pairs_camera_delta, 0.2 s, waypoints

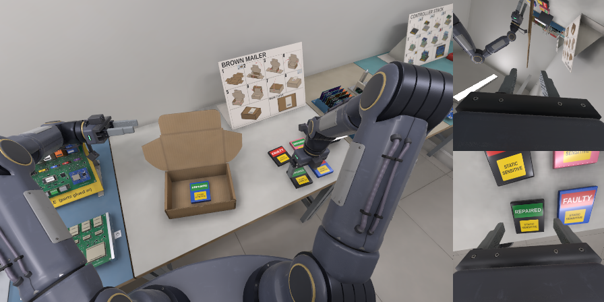R 286 72 815, 0 62 78, 95 -25 20, 96. L -300 -78 689, 99 -12 10, -15 -48 86, 44. Base. Head -10 52. Camera 1544, 0 -61 -79

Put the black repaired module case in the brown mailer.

R: position x=+0 y=+18 z=+25 rotation rx=+0.4 ry=+0.0 rz=+0.0 | L: position x=+0 y=+0 z=-1 rotation rx=+0.1 ry=+0.0 rz=+0.0 | base forward=+0 left=+0 turn_left=+0.0 | head pan=-0.1 tilt=+0.0
